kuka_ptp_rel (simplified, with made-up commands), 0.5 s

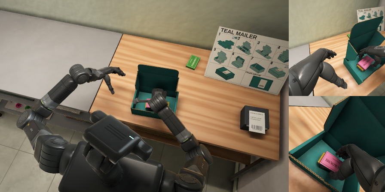R joints 38 12 -49 103 12 -88 40, 477 -9 839, 0 0 -100, 98 21 0, 64, tips 15 7 124, 21 86 125, 4 86 125, -12 87 122, -27 85 110. L joints 35 52 -28 112 70 -63 39, 479 192 952, -7 -53 -84, -99 14 0, 96, tips 15 12 123, 21 -106 124, 4 -106 125, -13 -107 121, -28 -104 102. Torso joints 296. Base. Camera -85 -153 1969, 45 16 -88, 28 -96 -4

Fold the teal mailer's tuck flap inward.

R: PTP_REL {A1 6.45, A2 0.87, A3 -0.98, A4 2.75, A5 5.36, A6 -5.75, A7 2.64}
R: GRIP(64.7)
R: SET_little({little_x 0.5, little_y 0.4, little_z 0.6})
